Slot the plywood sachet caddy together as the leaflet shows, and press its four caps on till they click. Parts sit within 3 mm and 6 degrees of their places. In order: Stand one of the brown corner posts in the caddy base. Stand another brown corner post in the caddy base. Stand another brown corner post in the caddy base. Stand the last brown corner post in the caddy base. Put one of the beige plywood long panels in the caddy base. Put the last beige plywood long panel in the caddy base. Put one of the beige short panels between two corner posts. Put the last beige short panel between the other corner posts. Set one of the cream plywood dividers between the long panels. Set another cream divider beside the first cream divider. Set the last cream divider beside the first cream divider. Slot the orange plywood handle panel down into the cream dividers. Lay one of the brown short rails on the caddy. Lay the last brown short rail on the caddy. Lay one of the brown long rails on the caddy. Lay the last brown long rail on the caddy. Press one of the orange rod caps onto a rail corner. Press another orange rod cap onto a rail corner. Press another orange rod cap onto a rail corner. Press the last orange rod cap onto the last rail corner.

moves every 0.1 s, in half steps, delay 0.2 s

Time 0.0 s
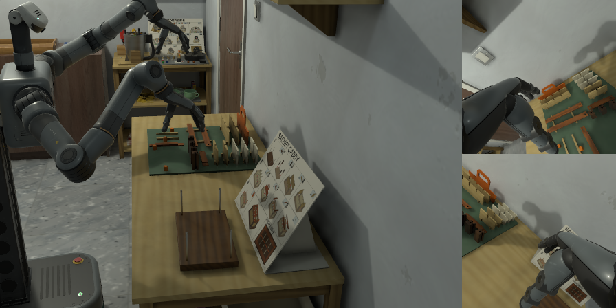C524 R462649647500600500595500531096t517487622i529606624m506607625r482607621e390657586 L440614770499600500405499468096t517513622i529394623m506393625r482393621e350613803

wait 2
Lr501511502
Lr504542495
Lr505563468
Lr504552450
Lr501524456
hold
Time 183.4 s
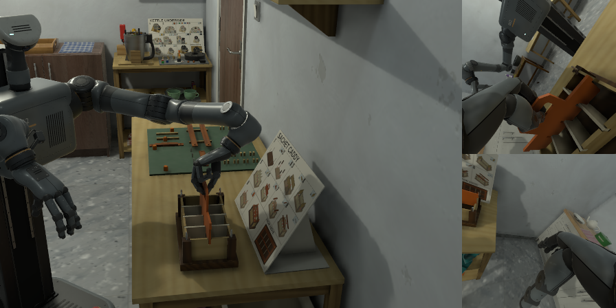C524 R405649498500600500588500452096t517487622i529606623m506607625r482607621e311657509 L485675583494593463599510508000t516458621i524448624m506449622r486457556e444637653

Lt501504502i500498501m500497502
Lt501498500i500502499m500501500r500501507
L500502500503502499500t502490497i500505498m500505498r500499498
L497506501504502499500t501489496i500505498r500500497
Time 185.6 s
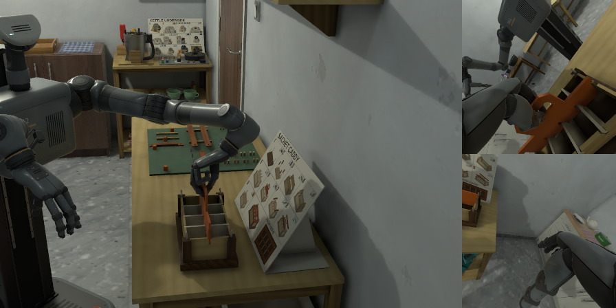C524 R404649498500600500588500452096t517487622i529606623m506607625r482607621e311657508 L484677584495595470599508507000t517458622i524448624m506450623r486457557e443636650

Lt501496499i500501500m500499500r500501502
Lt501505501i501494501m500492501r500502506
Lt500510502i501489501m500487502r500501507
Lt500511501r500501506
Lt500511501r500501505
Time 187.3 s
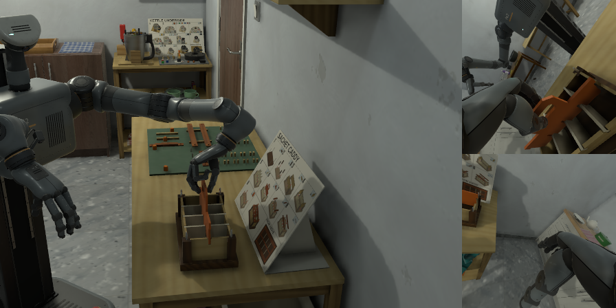C524 R405649498500600500588500452096t517487622i529606623m506607625r482607621e311657508 L484673584502593464599503513016t517470624i525437625m506437625r487460567e446638661

L499490502493496496500
L499492502495496496500
L499492502494496498500
L499494502496498499500
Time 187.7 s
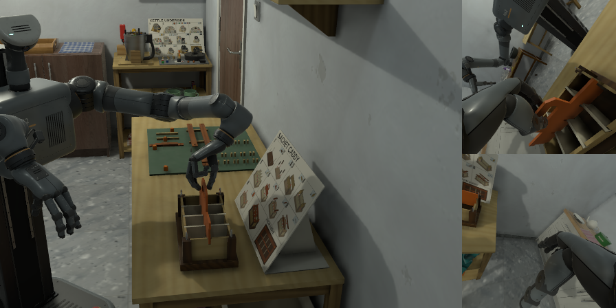C524 R405649498500600500588500452096t517487622i529606623m506607625r482607621e311657508 L484671584506592461599500516016t517470624i525437625m506437625r487460567e446639666

hold
L500500500
hold
hold
hold
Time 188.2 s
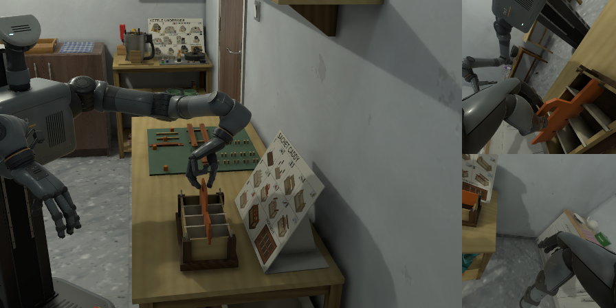C524 R405649498500600500588500452096t517487622i529606623m506607625r482607621e311657508 L484671585507591459599500517016t517470624i525437625m506437625r487460567e446640667

Lt500495500i499506500m500505500
hold
Lt500495500i499506500m500506500
Lt500495500i499507500m500506500
Lt500496500i499506500m500506500
Lt500499499i500503499m500501499
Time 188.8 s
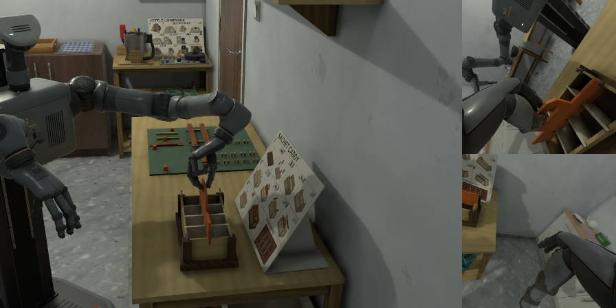C524 R405649498500600500588500452096t517487622i529606623m506607625r482607621e311657508 L484671584507591459599500517005t517465624i524443625m506443625r487460567e446640667

Lt501494498i500503498m500502498r500499499
Lt502488496i500505497m500503497r500500497
Lt502486495i500506497m500505497
Lr500500497
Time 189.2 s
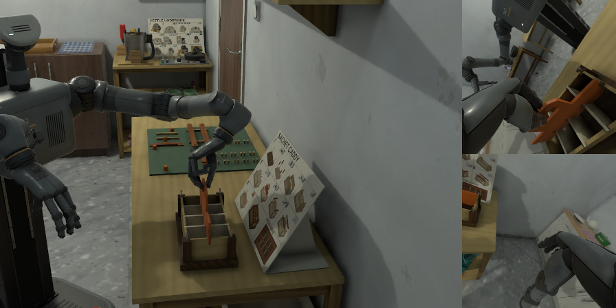C524 R405649498500600500588500452096t517487622i529606623m506607625r482607621e311657508 L484671585507591459599500517003t517464624i524445625m506445624r487460566e446640667

L500494500i499507498m500506498r500500497
L501488498504500501500r500500497
L501484498506500500500t501488496r500500497
L499486497508500501500
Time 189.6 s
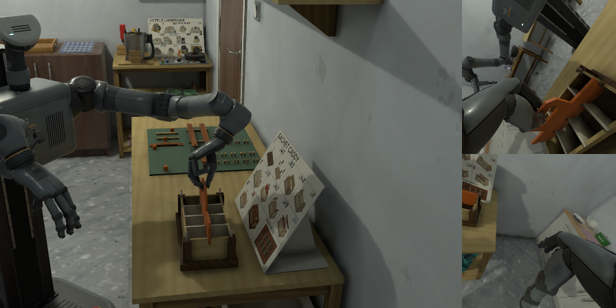C524 R405649498500600500588500452096t517487622i529606623m506607625r482607621e311657508 L484670584507591459599500517001t517463623i524445625m506445624r487460562e446639666

L501488498508500503500r500499497
L501488496506502502500
L501490498504502499500
L501492498r500499498
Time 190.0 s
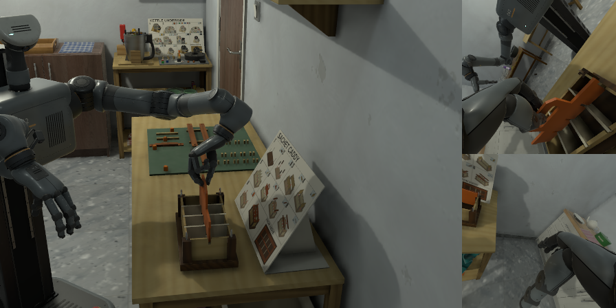C524 R405649498500600500588500452096t517487622i529606623m506607625r482607621e311657508 L484667584505593464599501517001t517463623i524445625m506445625r487459559e446636662

L500496500502500501500
hold
hold
hold
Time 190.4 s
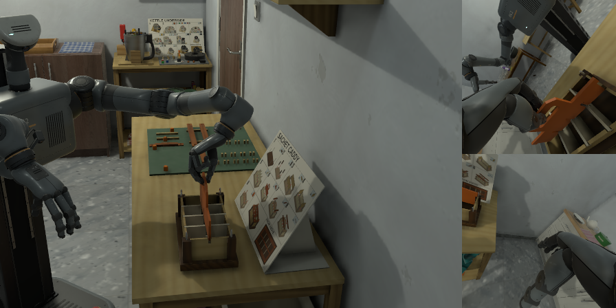C524 R405649498500600500588500452096t517487622i529606623m506607625r482607621e311657508 L484666584505594466599500516001t517463623i524445625m506445625r487458557e446635660

L499502502
L499506502498502499500
L500508500497502501500
L500510500
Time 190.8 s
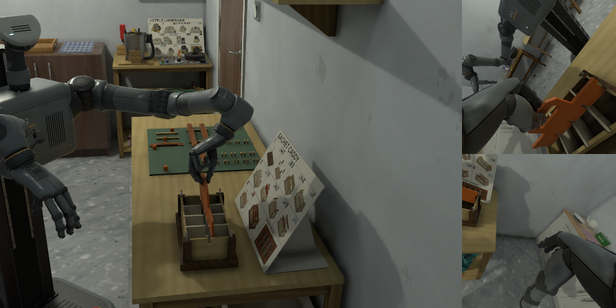C524 R405649498500600500588500452096t517487622i529606623m506607625r482607621e311657508 L484667584505594466599500515001t517463623i524445625m506445625r487458556e446635661

L500510500
L500510500
L498506499
L497504501
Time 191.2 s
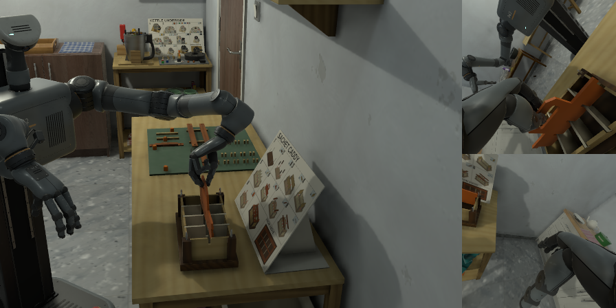C524 R405649498500600500588500452096t517487622i529606623m506607625r482607621e311657508 L484669584504594465599501515001t517463623i524445625m506445625r487458556e446636661

L499502502
hold
hold
hold
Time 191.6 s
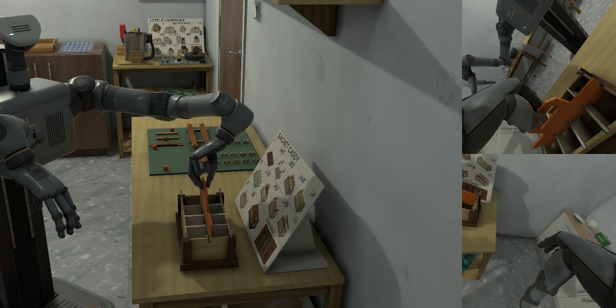C524 R405649498500600500588500452096t517487622i529606623m506607625r482607621e311657508 L484670584504594465599501515001t517463623i524445625m506445625r487458556e446637661

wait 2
L500498500499502502500
hold
L501500498499502502500
hold
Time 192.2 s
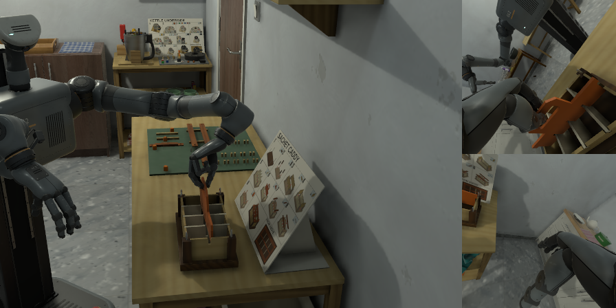C524 R405649498500600500588500452096t517487622i529606623m506607625r482607621e311657508 L484670584503594465599502514001t517463623i524445625m506445625r487458556e446637660

L502498501499500502500
L501498503499500502500
L500500500499502502500
L500500500499502502500
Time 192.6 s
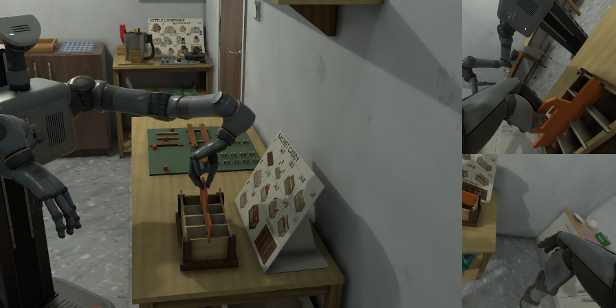C524 R405649498500600500588500452096t517487622i529606623m506607625r482607621e311657508 L484670584502594465599503514001t517463623i524445625m506445625r487458556e445636659

L502498501501502503500
hold
L500500500499502502500
hold
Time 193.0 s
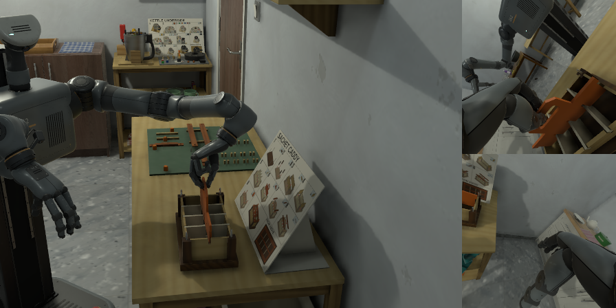C524 R405649498500600500588500452096t517487622i529606623m506607625r482607621e311657508 L484670584499594465599505512001t517463623i524445625m506445625r487458556e445636657

L500498500499500502500
L500496500
L500496500
L500496500
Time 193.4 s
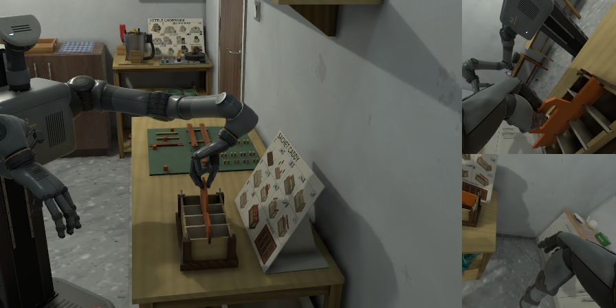C524 R405649498500600500588500452096t517487622i529606623m506607625r482607621e311657508 L484670584498593464599507512001t517463623i524445625m506445625r487458556e445635656

L500496500
L499494502
hold
L500496500
